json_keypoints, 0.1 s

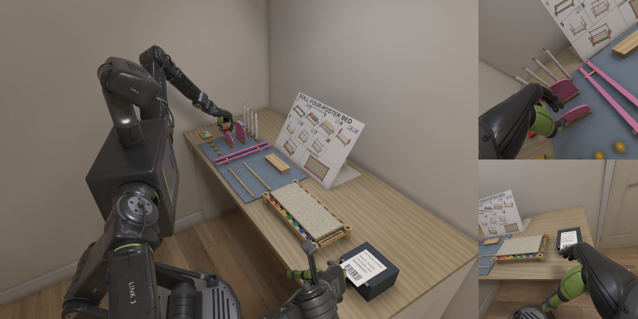R 447 -286 181, -25 71 -66, 97 18 -18, 96, tips 15 -12 123, 21 106 124, 4 106 125, -13 107 122, -28 104 102. L 289 627 96, 5 1 -100, -93 -38 -5, 20, tips 15 -29 124, 23 -64 126, 6 -64 126, -10 -40 66, -22 -39 59. Base. Camera 271 -718 839, 4 82 -57, 99 -10 -7
{"right": {"points": [477.9, -370.7, 259.6, 391.3, -296.4, 190.8, 503.5, -275.0, 170.4], "thumb": [15.0, -12.0, 123.1], "index": [21.1, 105.6, 124.2], "middle": [4.0, 106.3, 125.3], "ring": [-12.5, 106.7, 121.6], "little": [-28.1, 104.4, 102.2]}, "left": {"points": [283.0, 625.9, 215.7, 270.3, 619.4, 94.9, 307.2, 634.4, 96.8], "thumb": [15.2, -29.3, 124.3], "index": [23.4, -64.4, 125.6], "middle": [5.9, -64.0, 125.5], "ring": [-10.0, -40.2, 66.1], "little": [-21.6, -39.1, 59.5]}, "base": [0.0, 0.0, 0.000]}

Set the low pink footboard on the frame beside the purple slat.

{"right": {"points": [477.9, -370.9, 259.5, 391.2, -296.5, 190.8, 503.4, -275.1, 170.4]}, "left": {"points": [284.6, 625.6, 210.9, 271.3, 619.9, 90.0, 308.4, 635.3, 91.9], "thumb": [15.4, -29.7, 124.3], "index": [23.4, -64.6, 125.6], "middle": [5.8, -64.2, 125.6], "ring": [-10.2, -40.3, 65.4], "little": [-21.3, -39.1, 59.6]}, "base": [0.0, -0.1, 0.000]}
